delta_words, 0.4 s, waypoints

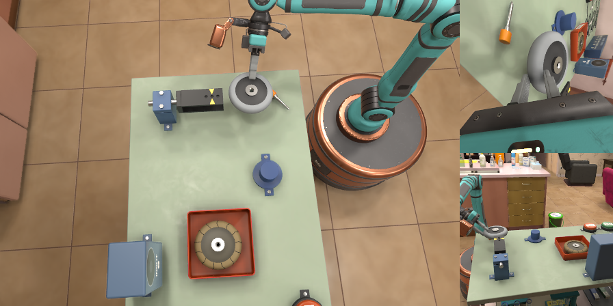R 75 911 534, -10 66 -74, -2 -75 -66, 29. Camera 1996, 0 96 28, 100 0 0

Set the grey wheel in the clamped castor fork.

R left 4 away 14 cw 3 tipright 3 close 29
